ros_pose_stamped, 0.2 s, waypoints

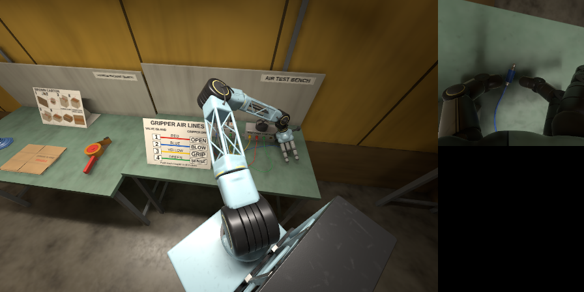R 291 -681 849, -29 -31 -90, -78 63 4, 29, tips 0 -27 158, 30 125 157, 0 25 160, -30 124 158. Base. Camera 1 154 1709, 52 -41 -75, -62 -78 0
pose: {position: {x: 0.2908, y: -0.6811, z: 0.8489}, orientation: {x: 0.423, y: -0.880, z: 0.078, w: 0.204}}
gripper: {position: 0.0292}
thumb: {thumb_x: 0.0000, thumb_y: -0.0272, thumb_z: 0.1576}
index: {index_x: 0.0303, index_y: 0.1250, index_z: 0.1567}
middle: {middle_x: 0.0000, middle_y: 0.0253, middle_z: 0.1599}
ring: {ring_x: -0.0303, ring_y: 0.1237, ring_z: 0.1580}
base: {forward: 0.0000, left: 0.0000, turn_left: 0.000}

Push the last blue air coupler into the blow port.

pose: {position: {x: 0.2878, y: -0.6806, z: 0.8440}, orientation: {x: 0.408, y: -0.887, z: 0.074, w: 0.205}}
gripper: {position: 0.0295}
thumb: {thumb_x: 0.0000, thumb_y: -0.0275, thumb_z: 0.1577}
index: {index_x: 0.0303, index_y: 0.1251, index_z: 0.1569}
middle: {middle_x: 0.0000, middle_y: 0.0250, middle_z: 0.1598}
ring: {ring_x: -0.0303, ring_y: 0.1244, ring_z: 0.1574}
base: {forward: 0.0000, left: -0.0001, turn_left: 0.000}
